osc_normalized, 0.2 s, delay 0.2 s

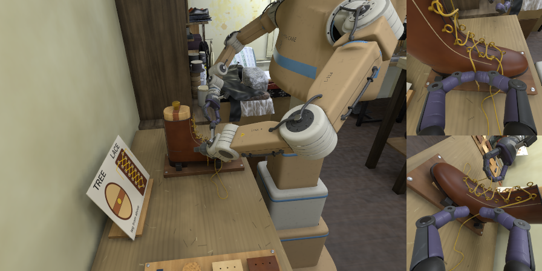R 365 -97 153, 19 85 -49, 62 28 73, 15, tips 0 -16 130, 0 16 130. L 402 69 125, 15 -82 -55, -99 -12 -9, 0, tips 0 8 130, 0 -5 132. Base. Camera 447 828 642, -4 -86 -51, -100 8 -5

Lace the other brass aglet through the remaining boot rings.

[-0.034, 0.049, 0.009, -0.091, -0.283, 0.240, 0.76, 0.000, 0.000, 0.000, 0.000, 0.000, 0.000, -0.070, -0.056, 0.124, -0.064, 0.009, 0.035, 0.99, 0.000, 0.000, 0.000, 0.000, 0.000, 0.000, 0.000, 0.000, 0.000]
